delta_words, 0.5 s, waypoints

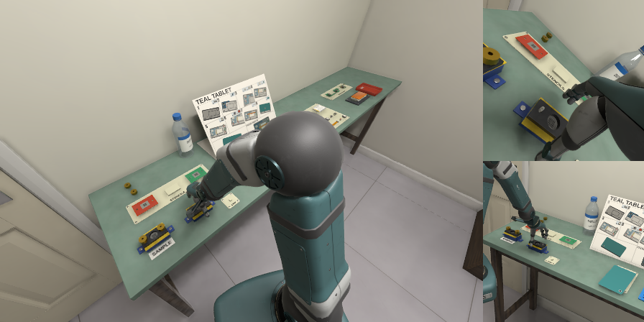R -165 639 410, -1 100 1, -65 -1 76, 96, tips 16 -11 123, 23 105 124, 7 102 125. Base. Camera 693, 0 70 71, 100 0 0

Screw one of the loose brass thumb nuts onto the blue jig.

R left 3 up 16 away 1 tipaway 2 tipleft 2 close 15t499514501i500486502m500494500 B500500500
